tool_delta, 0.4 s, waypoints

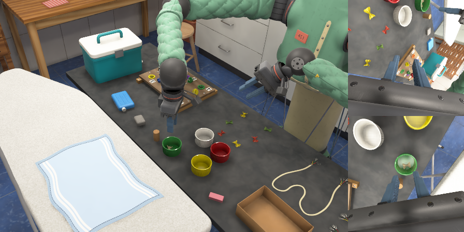R 2 745 841, -1 100 0, -27 0 -96, 32. L 261 680 946, -68 71 19, -68 -71 19, 30. Camera 871, 1 64 77, 100 -1 0

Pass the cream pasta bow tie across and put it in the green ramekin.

R500500486500501499500 L501500500501500499500
